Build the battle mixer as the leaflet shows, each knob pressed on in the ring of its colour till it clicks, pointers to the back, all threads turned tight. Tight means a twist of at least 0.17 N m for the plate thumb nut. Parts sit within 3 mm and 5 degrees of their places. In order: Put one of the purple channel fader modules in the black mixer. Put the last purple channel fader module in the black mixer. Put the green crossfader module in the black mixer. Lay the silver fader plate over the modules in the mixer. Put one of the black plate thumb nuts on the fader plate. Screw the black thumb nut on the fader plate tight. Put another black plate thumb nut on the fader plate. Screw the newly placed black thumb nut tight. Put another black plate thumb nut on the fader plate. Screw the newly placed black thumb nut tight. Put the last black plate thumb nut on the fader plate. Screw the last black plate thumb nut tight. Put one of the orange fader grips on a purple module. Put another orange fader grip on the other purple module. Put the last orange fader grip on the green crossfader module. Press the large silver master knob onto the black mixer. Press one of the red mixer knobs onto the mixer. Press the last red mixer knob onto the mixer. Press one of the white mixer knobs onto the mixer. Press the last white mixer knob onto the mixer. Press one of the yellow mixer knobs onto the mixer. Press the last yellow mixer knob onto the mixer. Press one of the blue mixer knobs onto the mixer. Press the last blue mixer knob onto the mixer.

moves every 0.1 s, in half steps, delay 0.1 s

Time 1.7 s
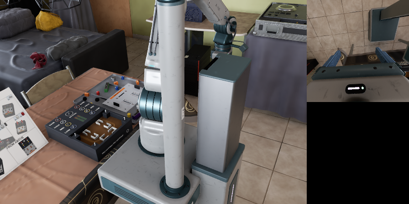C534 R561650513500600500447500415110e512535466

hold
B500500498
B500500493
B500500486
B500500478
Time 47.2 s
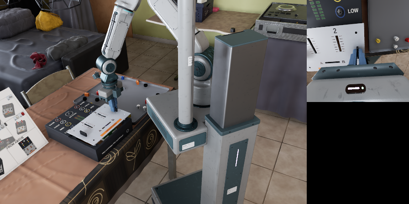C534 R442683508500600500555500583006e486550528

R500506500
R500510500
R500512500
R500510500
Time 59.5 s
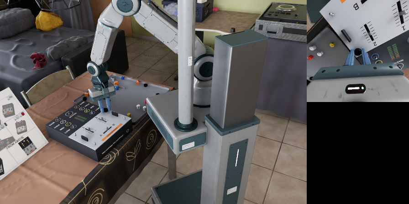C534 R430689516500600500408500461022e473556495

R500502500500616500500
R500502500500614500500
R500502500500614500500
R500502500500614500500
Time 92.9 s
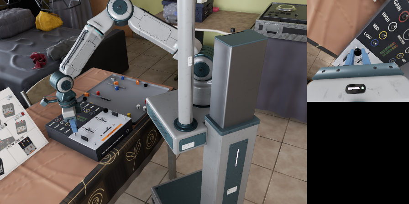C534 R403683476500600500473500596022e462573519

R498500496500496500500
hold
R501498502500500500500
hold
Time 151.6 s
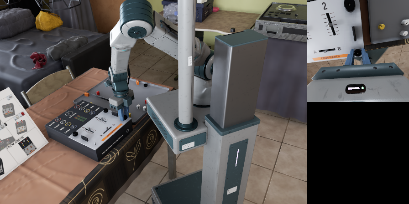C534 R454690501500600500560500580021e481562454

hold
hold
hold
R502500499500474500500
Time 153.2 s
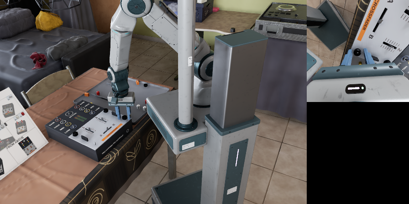C534 R454690500500600500400500498035e482551475

R500500500500390500500
R500500500502390499500
R500498500502392499500
R500498500500392500500
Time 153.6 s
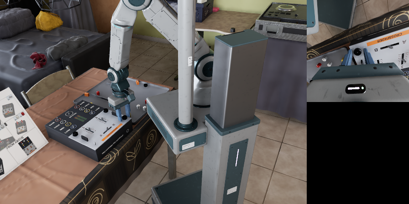C534 R454690500500600501434500425035e482549484

R501500502499390498500e499496531
R501500502502390499500
R501500497502392499500
R502500499500392500500
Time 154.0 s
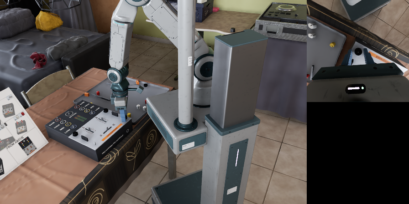C534 R454690500500600501512501401035e482548491

R499500503500390500500
R500500500500390500500
R499500498500392500500
R500500500502392499500
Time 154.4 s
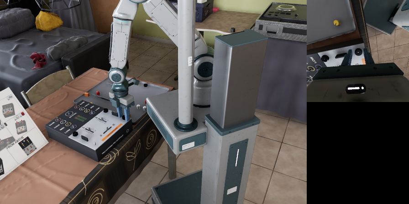C534 R454690500499600500582500442035e482547499

R501500502502392499500
R502500499500392500500
R502498499500392500500e502502528
R500498500500390500500
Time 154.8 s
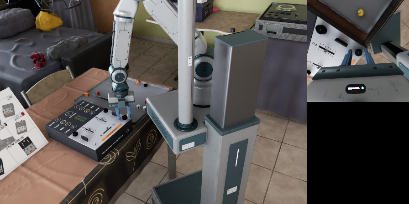C534 R454690500499600500598501521035e483548505

R500500500500390500500
R501502502500392500500
R502500499502392499500e501506532
R502500499502392499500
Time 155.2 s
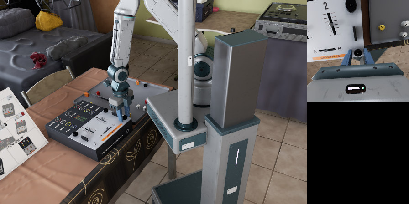C534 R454690500499600499550501587035e483548513

R500500500499392498500e502510539
R499500503499416498500
R500500500500460500500
hold
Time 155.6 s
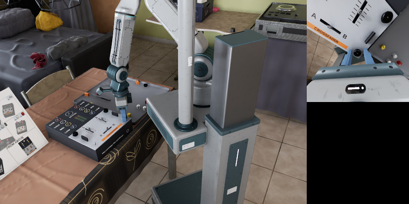C534 R453690500500600500483500599035e483550520

R500500500500500500500
R500500500
R500500500500500500465
hold
hold
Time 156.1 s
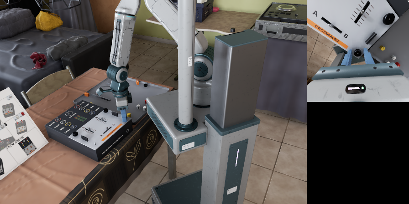C534 R453690500500600500482500598023e483550520

hold
R501500502500526500500
R501500502500570500500
R501500502500600500500
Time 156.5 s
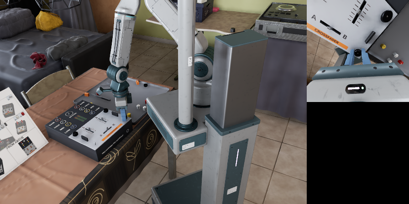C534 R453690500500600500497500600022e483550520

R500500500500610500500
R500500500501610502500
R499500498501608502500
R499500498498608501500
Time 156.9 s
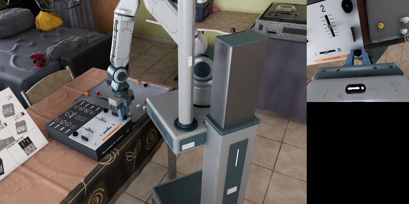C534 R454690500500600500571500570022e483548512

R499500498498610501500
R499500498501610502500
R497498497501610502500
R497498497499608503500e499498463
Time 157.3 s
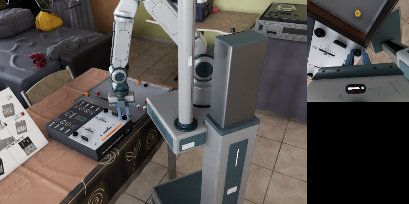C534 R454690501500600500599500484022e483548503

R497498497499608503500
R495498498499610503500
R495498498499610503500
R493498499501608502500
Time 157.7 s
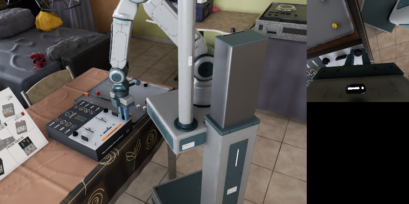C534 R454690500500600500554500416022e482547497

R493498499501608502500
R493498499499610503500
R494498501499610503500
R492498501499610503500e501504462
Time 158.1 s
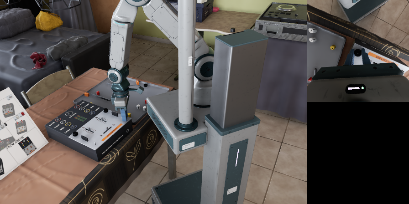C534 R455690500501600500475500403022e482548490

R492498501501610502500e501506458
R493498503501610502500e500508461
R495498502501608502500e500508461
R495498502501608502500
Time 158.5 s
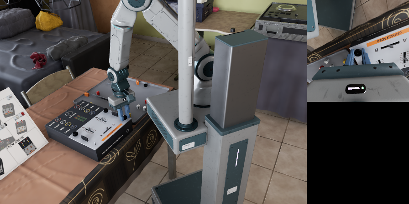C534 R454690500501600500411501454022e482550481

R495498504501610502500
R495498504501610502500
R495498504501610502500e502516451
R497498503501610502500
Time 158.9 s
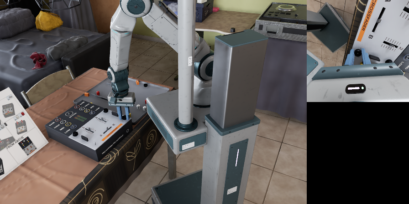C534 R454690500501600499403501524022e481551475

R498498505500610500500
R499500503500610500500
R496500502500610500500e502522455
R496500502500612500500
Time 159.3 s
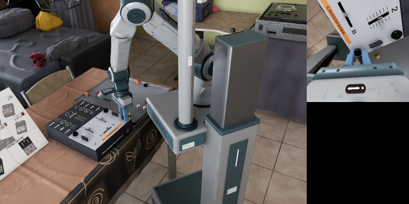C534 R454690500500600499452501588022e481555466

R499500503500612500500
R501500502500612500500e501522462
R501500502500612500500
R500500500499586498500
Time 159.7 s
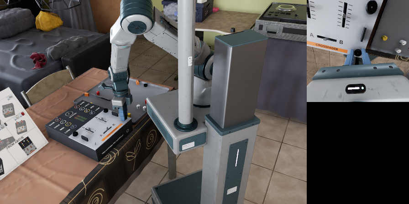C534 R454690501499600500544500590022e482561455

R502502499499540498500
R502502499500512500500
hold
hold
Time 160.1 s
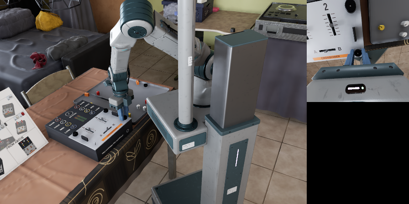C534 R454690501500600500559500581022e482562454

R501502497498500501512
hold
hold
hold
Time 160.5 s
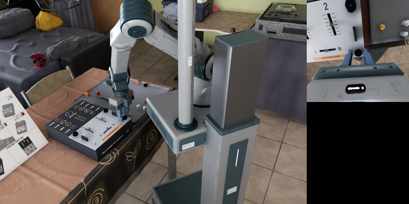C534 R454690501499600500559501580034e482562454

R501492502
R501480502e514492492
R503470507500494500500e518486496
R505464522502486499500e517476514
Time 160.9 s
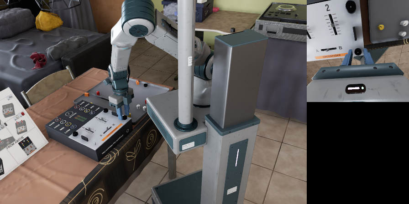C534 R454687501499600500559501581034e483561454

R509474549500472500500e499476538
R514496575500456500500e472488563
R519514595502444499500
R522520606502436499500
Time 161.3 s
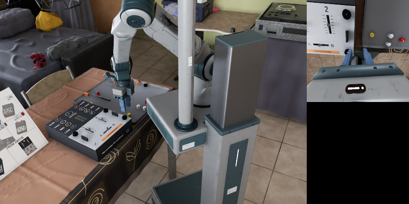C534 R456684513499600500536501593034e482556462

R523520613502432499500
R523520615502432499500
R523522615500432500500e464516609
R523522615500430500500
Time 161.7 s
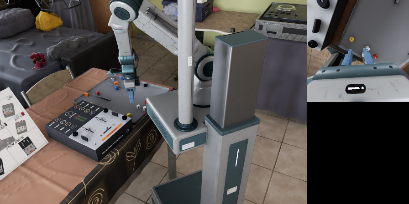C534 R462689538500600500486500599034e472557485

R523520613502430499500
R523520613503432501500
R523520613501432502500
R524522612500432500500e500530601
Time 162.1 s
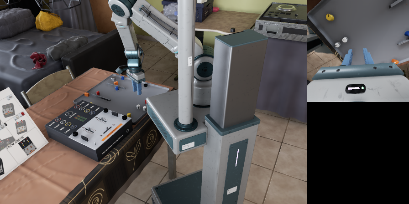C534 R466693562500600500439500579034e468562509

R524522612502432499500
R524520610502432499500
R521518605500436500500
R519516590500446500500
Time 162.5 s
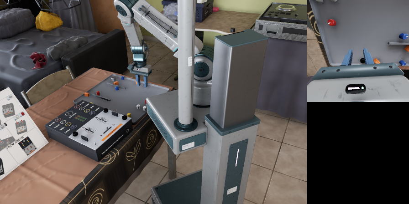C534 R472698587500600500408500539034e470568531

R515512568502460499500
R509508544503472501500
R504504523501484502500
R502500510
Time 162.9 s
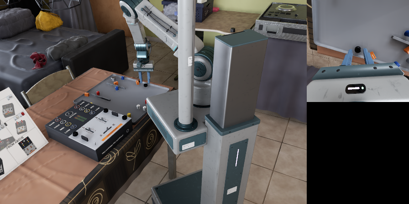C534 R475701600500600500401500512034e474573544

hold
hold
hold
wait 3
R499512498
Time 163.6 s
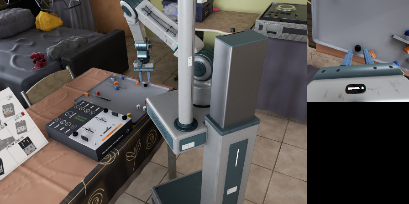C534 R475701600500600500401500511034e474573545

R498526496499498498500e489520505
R499532498e488524508
R500528500e493520510
R503516501e499510507
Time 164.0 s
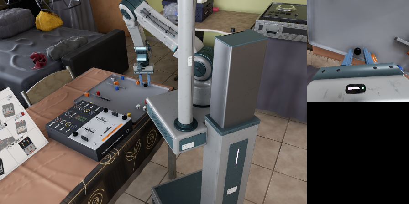C534 R474706600501600499400501510034e473577546

Re499502503
hold
hold
R500500500500500500466
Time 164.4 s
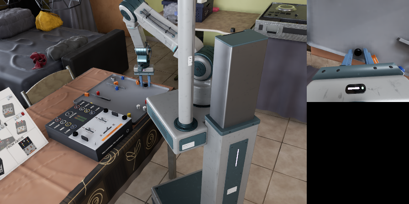C534 R475707600500600499400501510034e472578547

hold
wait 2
R500498500
R500486500
R498472496500496500500
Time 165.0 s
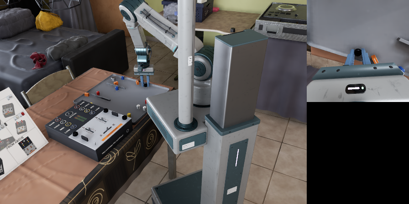C534 R475707600501600499400501510021e472578547

R493458479500480500500
R488452459500460500500
R478460433500432500500
R470474410500408500500
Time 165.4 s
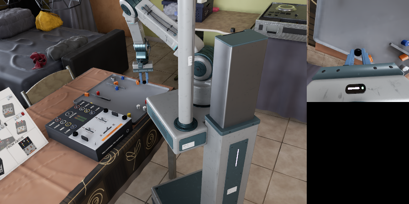C534 R473699596500600500400500494021e475570542

R467480399500396500500e518450452
R466480397499394498500e517456451
R466480397499394498500e520458456
R467480399500394500500e520462456
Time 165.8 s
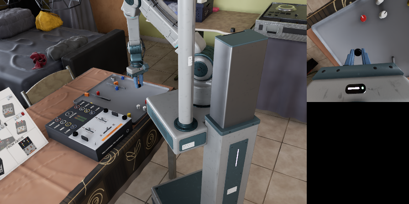C534 R466694575500600500431500427021e479559532

R466480397500392500500
R466480397500392500500
R464480398500394500500
R464480398499394498500
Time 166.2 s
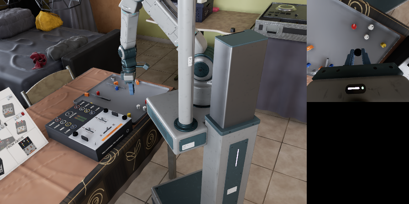C534 R458689552500600500507501400021e483551522

R466480397499394498500
R466480397500394500500
R467480399500394500500e508486459
R466484397500394500500e502492462
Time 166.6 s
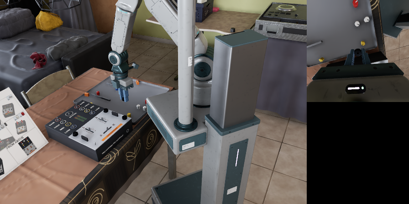C534 R450685529500600501577500437021e486547513

R464490398500396500500e497498469
R465494399500396500500e492502473
R467498399499394498500e485508476
R466502397499394498500e479514479
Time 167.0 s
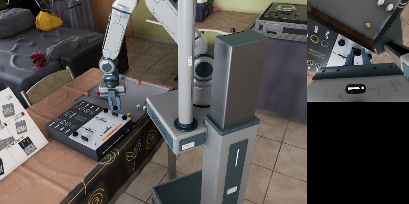C534 R443682507500600501599500513021e485546505

R466504397498394501500e476518480
R464502398498394501500
R466502397500394500500
R467504399500396500500
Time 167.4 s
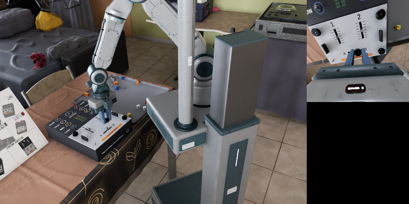C534 R434683481500600500550500587021e478551500

R469504408500404500500
R473502422498418501500
R481500443498442501500e480520489
R489500466500464500500e489512490
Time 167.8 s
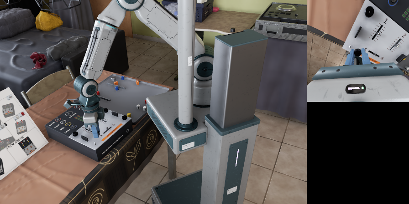C534 R428683464500600500490500599021e473556498

R497500484500482500500e496506495
hold
hold
hold
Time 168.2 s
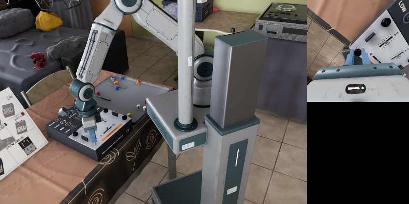C534 R427683459500600500473500596021e471558497

R500500500
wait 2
R500508500
R502518499
R502520499
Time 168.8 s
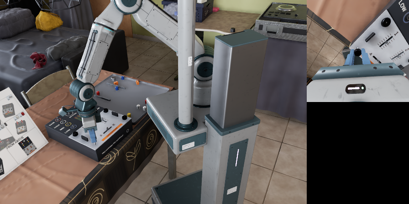C534 R427684459500600500473500596021e471558497

R502518499
R500516500
R500514500
R500508500
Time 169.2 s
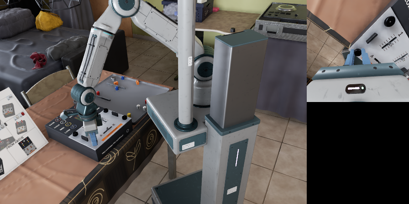C534 R427688459500600500473500596021e469560496

hold
hold
R500504500500548500500
R500504500500596500500
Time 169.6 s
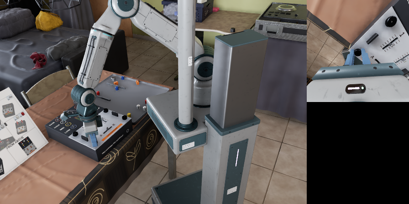C534 R427689459500600499478501597021e468561496

R500504500501612502500
R500504500501614502500e514492450
R500504500500616500500
R499504498500616500500
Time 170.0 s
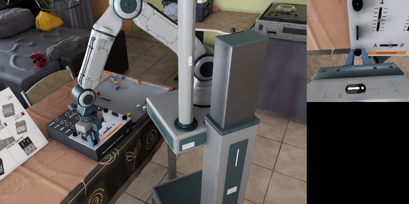C534 R427689459500600500558500582021e471559487

R499504498500616500500e514498450
R497504499498616501500
R497504499499614503500
R497504499501614502500
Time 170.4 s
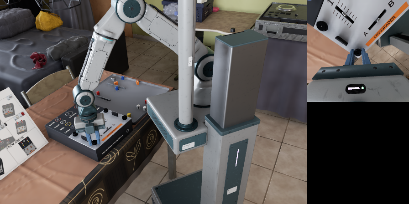C534 R427689459500600500600500509021e474558478

R497504499500616500500
R497504499498616501500e512506455
R496504500498616501500
R496504500500616500500
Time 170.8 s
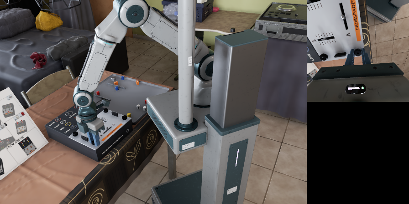C534 R427689460500600500572500430021e477558469

R496504500501616502500
R496504500499614503500
R496504500498614501500e514514454
R496504502500616500500
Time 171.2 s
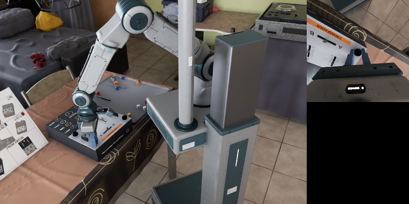C534 R427690460501600500494500400021e479560460

R496502502501616502500
R496502502499616503500
R496502502498616501500e508514474
R496502502500616500500e501508488
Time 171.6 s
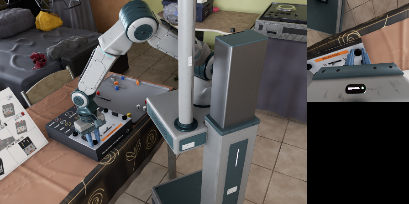C534 R427690460501600500414500449021e483564450

R497502503500616500500e499502498
R497502503500614500500e497500503
R499502503500614500500e499500503
R499502503500616500500e500500500
